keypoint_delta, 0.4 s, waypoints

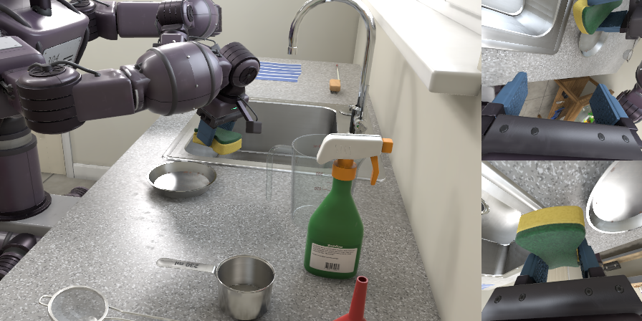R -44 375 959, -27 94 23, -65 0 -76, 44. L -149 299 1079, 1 81 -58, 1 -58 -81, 94. Camera 1362, 2 41 91, 100 -4 0

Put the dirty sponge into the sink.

R555511608492500493504500495 L484468543500502501499501501
